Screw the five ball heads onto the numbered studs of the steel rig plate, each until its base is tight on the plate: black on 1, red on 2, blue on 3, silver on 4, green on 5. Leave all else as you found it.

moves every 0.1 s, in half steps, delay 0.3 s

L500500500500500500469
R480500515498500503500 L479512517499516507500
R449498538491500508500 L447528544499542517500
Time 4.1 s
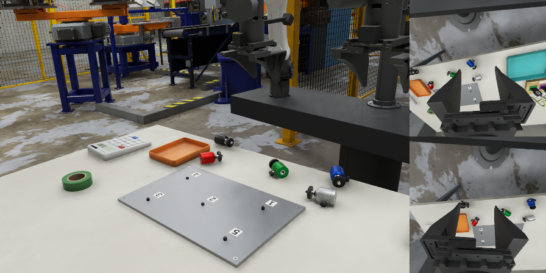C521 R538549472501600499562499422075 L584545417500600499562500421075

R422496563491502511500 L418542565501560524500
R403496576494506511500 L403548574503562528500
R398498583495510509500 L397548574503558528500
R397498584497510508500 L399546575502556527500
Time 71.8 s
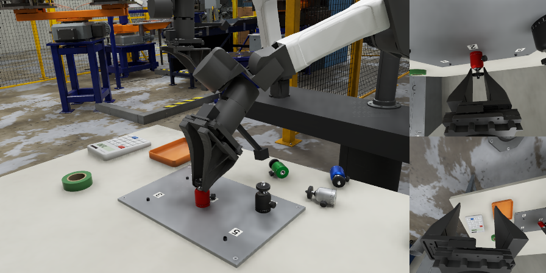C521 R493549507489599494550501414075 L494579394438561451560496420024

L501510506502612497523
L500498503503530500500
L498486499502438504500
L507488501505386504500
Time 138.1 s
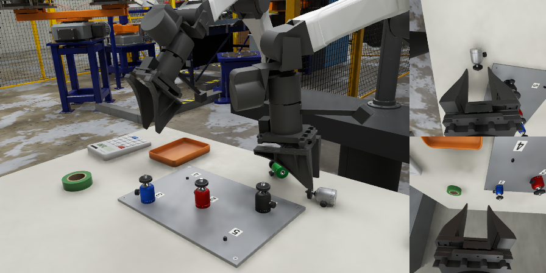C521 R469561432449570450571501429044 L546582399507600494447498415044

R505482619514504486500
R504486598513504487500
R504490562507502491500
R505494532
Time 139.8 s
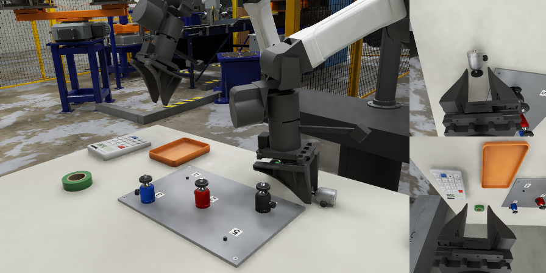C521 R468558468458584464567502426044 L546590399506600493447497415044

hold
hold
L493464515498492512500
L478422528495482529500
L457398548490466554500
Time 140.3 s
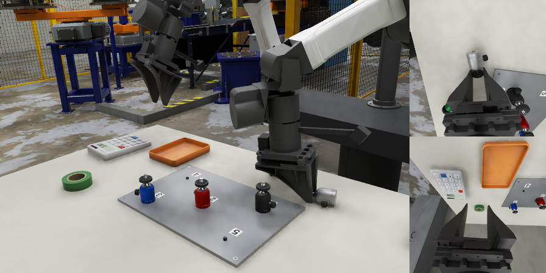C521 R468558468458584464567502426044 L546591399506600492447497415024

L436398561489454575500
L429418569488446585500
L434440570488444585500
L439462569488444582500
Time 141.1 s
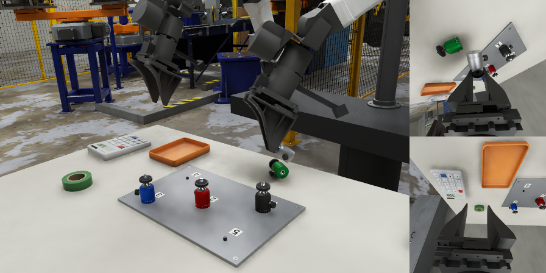C521 R468558468458584464567502426044 L528572419444576467514469406024

L446520562488446580500
L464534548489454565500
L475536534492466552500
L488530521495480532500
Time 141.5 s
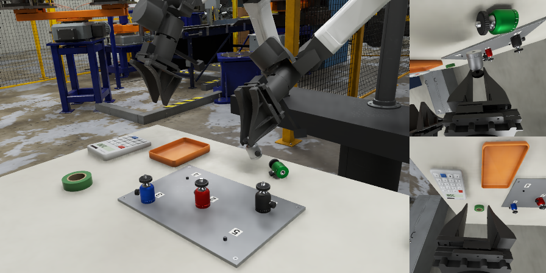C521 R468558468458584464567502426044 L518573432432538437561482423024

L493518512
L495516506
L498516503500500500520
L499514504
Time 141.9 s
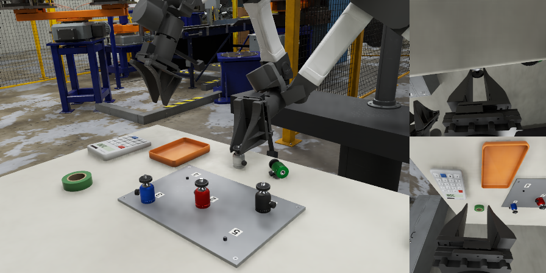C521 R468558468458584464567502426044 L514579436439516422578499438024

hold
L500512503498502499500
hold
hold
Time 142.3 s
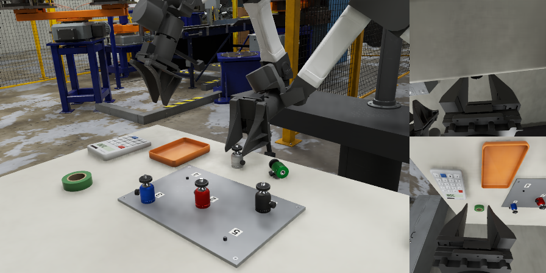C521 R468558468458584464567502426044 L514579437439515422579501439044

hold
R533498481502470501500 L511470512
R562506457506442502500 L522426515501502496500
R586520443510426500500 L528408487511512486500
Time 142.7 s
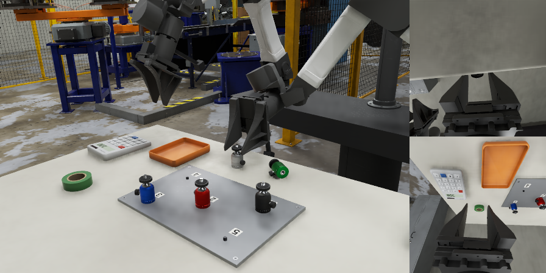C521 R468558468458584464567502426044 L513579437439514422579501438044

R597528436511422499500 L528416448523524475500
R598530435511424499500 L537436415530530465500
R597536436511426499500 L553454386530530460500
R598540438511426499500 L565470373529532454500
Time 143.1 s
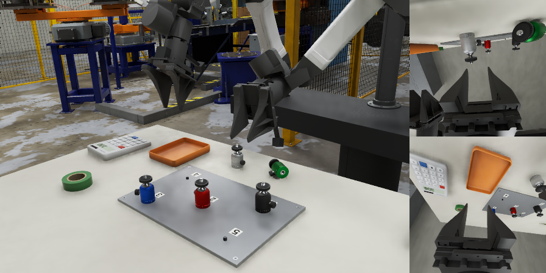C521 R480560459473585455589505455044 L518569436436523427575496434044

R600538439511424499500 L573482374529534451500
R600536439508424499500 L576498379531534445500
R594538440508426499500 L575510383531534442500
R578542450507432501500 L563502399531530448500
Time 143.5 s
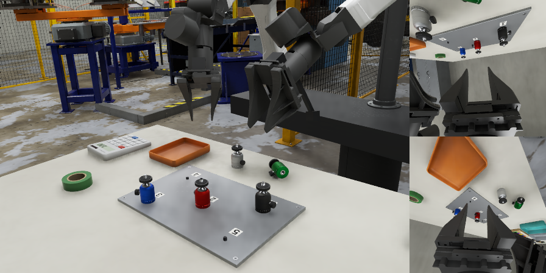C521 R496565448493588452600507498044 L524560417432548445560494420044

R559542465507444501500 L549494419527526460500
R537530483506466499500 L530496450517516475500
R517516491
R507508495501494498500 L505508497
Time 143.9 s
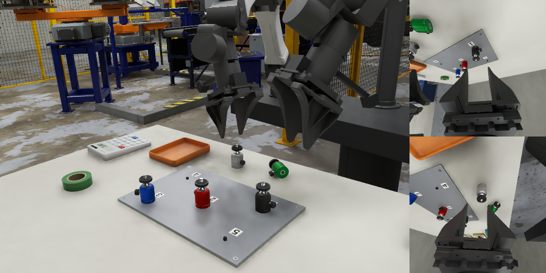C521 R514573436515590460587507549044 L538560393447581475536495407044

hold
L500506500
hold
hold
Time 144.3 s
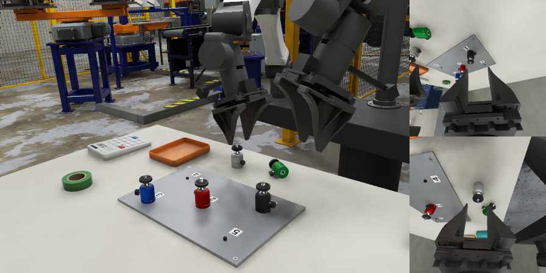C521 R517575435519591463582506558044 L541560388452586482531497405044

R500530503
R496556505500500497500
R495572509
R494572511501502498500
R495554509
R498538506
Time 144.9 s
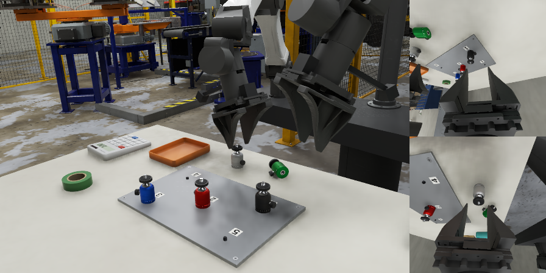C521 R517579435519591462581507558044 L541560388452586482531497405044

R498524506
R498518506502500497468
hold
hold
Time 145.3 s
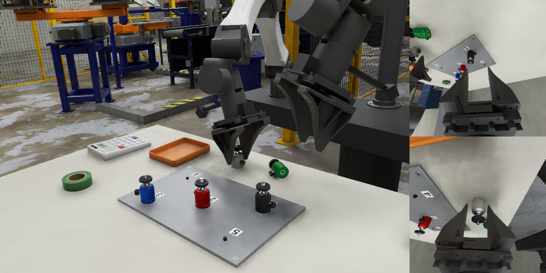C521 R516588435519590462582507557044 L541560388452586482531497405044

hold
R496510505503502500500
R474488494503518500500
R445466482504534501500
R419456461502546501500
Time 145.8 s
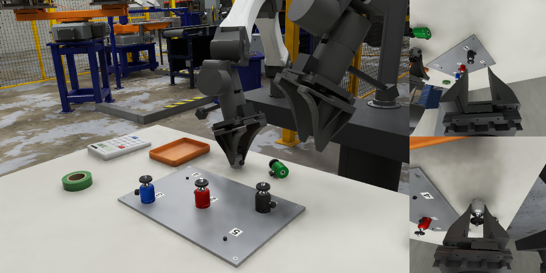C521 R516588435519590461582507557027 L541560388452586482531497405044

R409464450498550499500
R417478454498546499500
R431490465500538497500
R449498474501530498500
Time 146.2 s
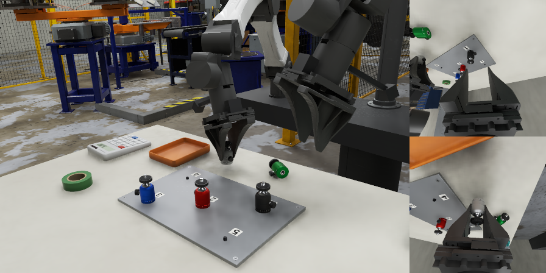C521 R508583432512591460591506541027 L541560388452586482531497405044

R458502479501524498500
R466504485501520498500
R470506489501516498500
R475508493501516498500
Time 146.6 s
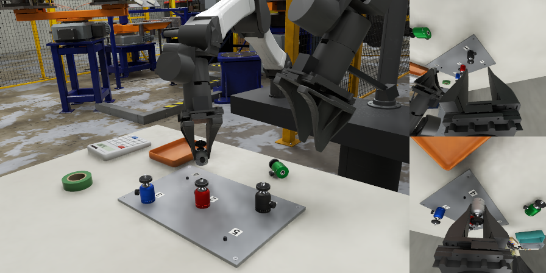C521 R494580424502590457598506517027 L541560388452586482531497405044

R478510493501514498500
R481512495501514498500
R484514495501512498500
hold
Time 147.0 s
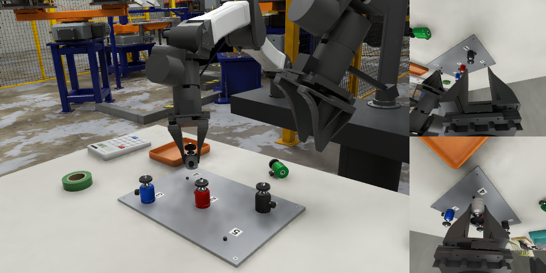C521 R489580422499590457600505507027 L541560388452586482531497405044

R493506499
hold
hold
hold
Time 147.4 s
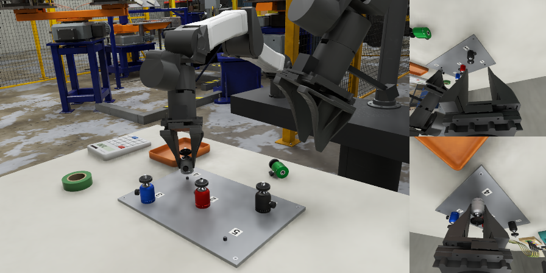C521 R487582420496590457600504500027 L541560388452586482531497405044

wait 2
R502498497497504500500
R511496493494504501500
R509508502497502500500
R506510499497500500500
R502508494497500500500
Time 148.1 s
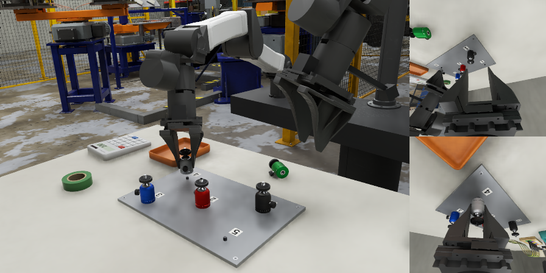C521 R487582420496590457600504500027 L541560388452586482531497405044

R505516497
R506522502
R504520498
R504520495
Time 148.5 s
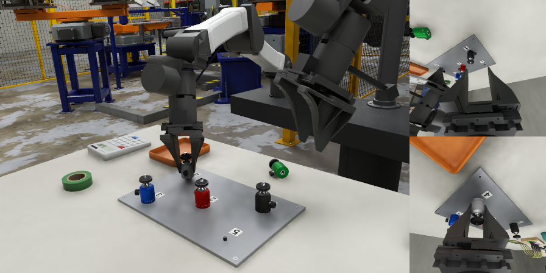C521 R487585419496589455600504498027 L541560388452586482531497405044

R501518493
R501520493
hold
hold
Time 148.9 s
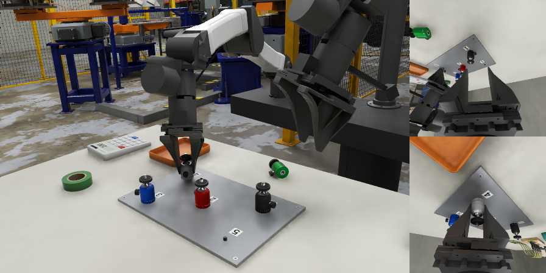C521 R487585419496590456600504498027 L541560388452586482531497405044

hold
hold
R498508496497538498500
R496498499495578496500
R494494501492602497500
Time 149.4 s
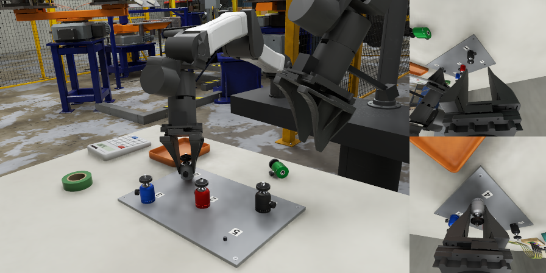C521 R487585419496590457600504498027 L541560388452586482531497405044

R492492497490604497500
R495500496492606497500
R497512500495598496500
R499520504499566494500
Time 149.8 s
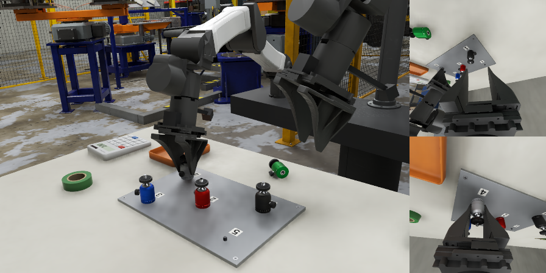C521 R487586420478590463587501450027 L541560388452586482531497405044

R500518503501528496500
hold
R503518500
hold
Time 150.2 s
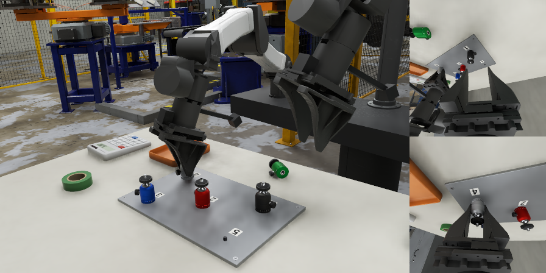C521 R486585420463590476549498413027 L541560388452586482531497405044

R502516501501504498529
R501508498
R500494497
R499458494499502502500
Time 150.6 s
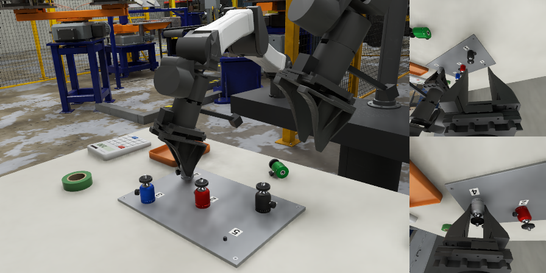C521 R487585420463590477549498413027 L541560388452586482531497405044

R501434496498494503500
R503460505499460504500
R508494516501422508500
R510504516497398510500
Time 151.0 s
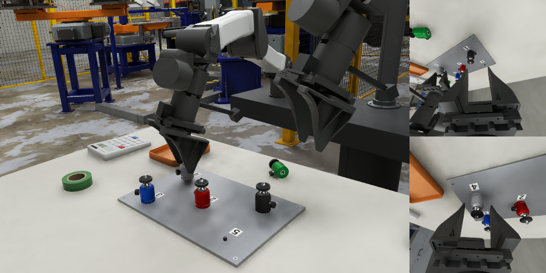C521 R486579419462589476548497412056 L541560388452586482531497405044

R503494510490394513500
R494486498486396512500
R494488495485394509500
R492484488484394508500
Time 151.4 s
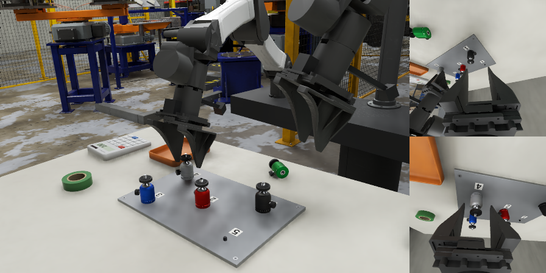C521 R489582422477589461586500449056 L541560388452586482531497405044

R493490489485410506460
R498500493492486501460
R507512508499568494467
R501508511499618494500
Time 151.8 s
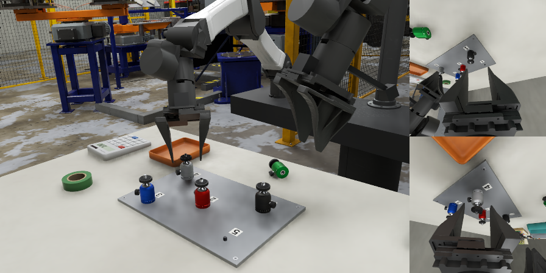C521 R488579421502584446599504510056 L541560388452586482531497405044

R499506507498630493500
R496508502497630495500
R497514500498630493500
R497514498495630493500
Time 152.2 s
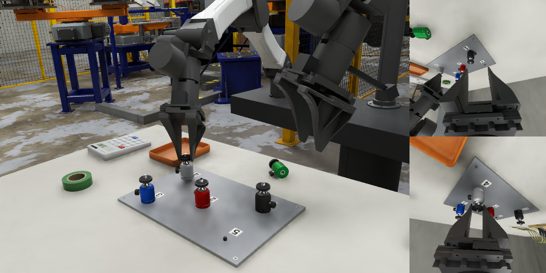C521 R488578420482582445596504474024 L541560388452586482531497405044

R496508492494612495523
R495502493496530499500
R496498499500438503500
R503498505505386507500
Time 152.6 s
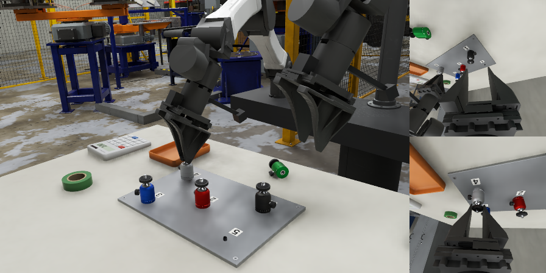C521 R487578420448582475542498409024 L541560388452586482531497405044

R500488503503372510500
R498490499501372508500
R495494496499370507500
R492490491498374509500
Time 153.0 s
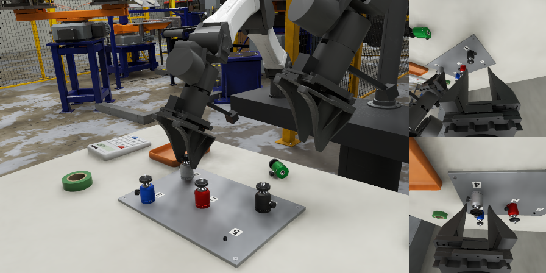C521 R487580420461582458573500432047 L541560388452586482531497405044

R491488485497390510461
R499496494499472504500
R507510511502562494500
R494504511498616493500
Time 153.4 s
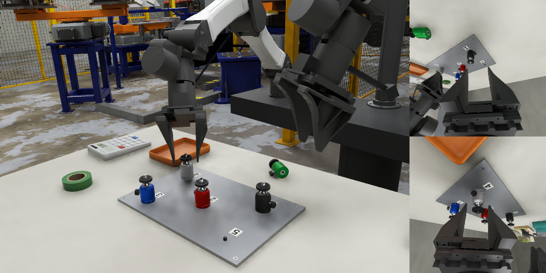C521 R486577419502581441599507513047 L541560388452586482531497405044

R495502506495630493500
R498510506498630493500
R501522508499632492500
R503522505497630490500
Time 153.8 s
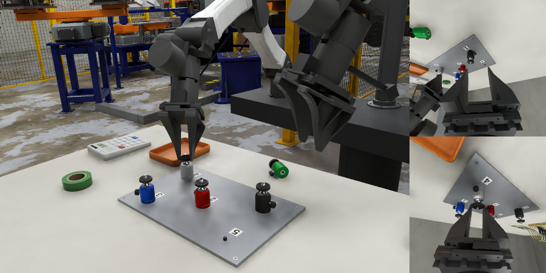C521 R487577419482581444597504475024 L541560388452586482531497405044

R501516498495622491500
R504514495495578493500
R507516495498534496500
hold
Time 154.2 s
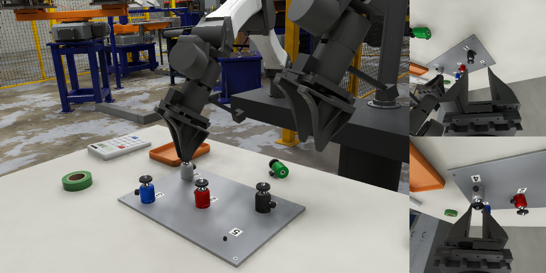C521 R486577420449581469551499414024 L541560388452586482531497405044

hold
R507518501502452497523
R508522509504402498500
R511514506503372502500
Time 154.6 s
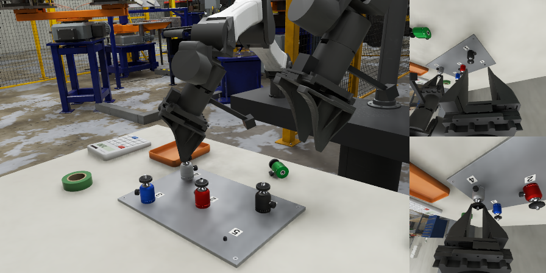C521 R486577420443581487518497402024 L541560388452586482531497405044

R499488494499370507500
R493482489495372509500
R495492493498370509500
R492492494498370509500
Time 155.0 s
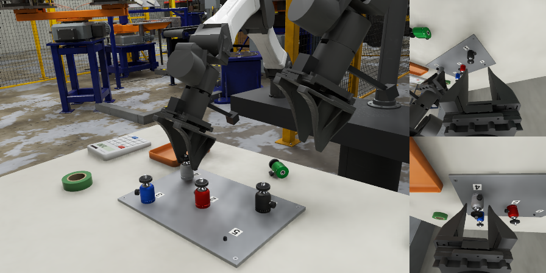C521 R488582422458583464566501425047 L541560388452586482531497405044

R490488487498388509461
R496494492498472503500
R507506508502562494500
R494502508499618494500
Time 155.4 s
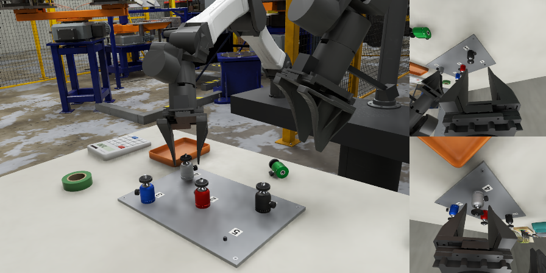C521 R486578419502581441599507514047 L541560388452586482531497405044

R495500506497630495500
R498508506497632495500
R502520507498632493500
R502518504499630492500
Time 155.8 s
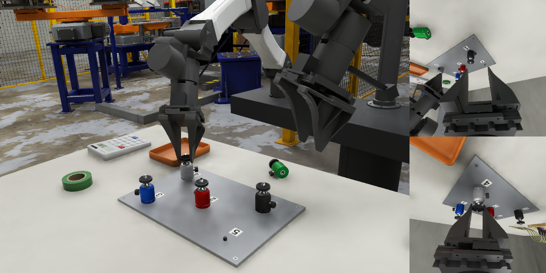C521 R487578419489581443599504486024 L541560388452586482531497405044

R501512498498612493523
R501506498500528497500
R502502501500438503500
R506498502503384505500
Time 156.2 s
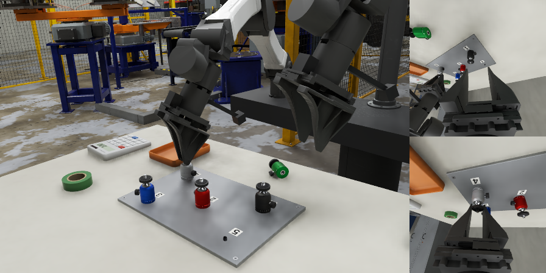C521 R486578420450581469550498414024 L541560388452586482531497405044

R503490502503370510500
R497490498501370508500
R494494498501374508500
R492490491498372509500
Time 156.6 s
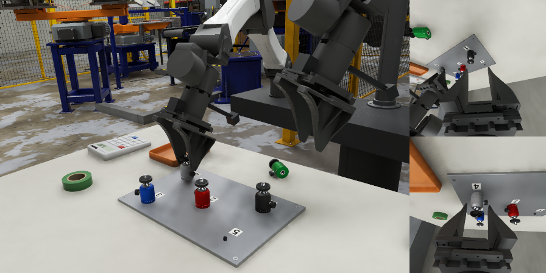C521 R487581420461582458574500432047 L541560388452586482531497405044

R491490485497388510461
R499498494500470503500
R505508509502562494500
R494502508498616493500
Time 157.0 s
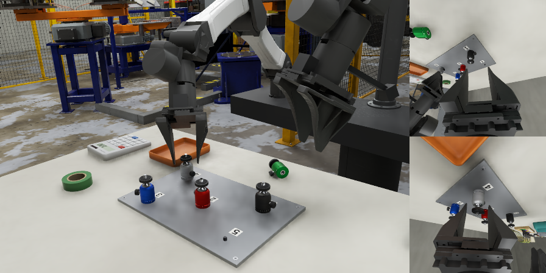C521 R486578419502581441599507513043 L541560388452586482531497405044

R494502508495632493500
R498508506496632492500
R501520508497632490500
R503522505497630490500
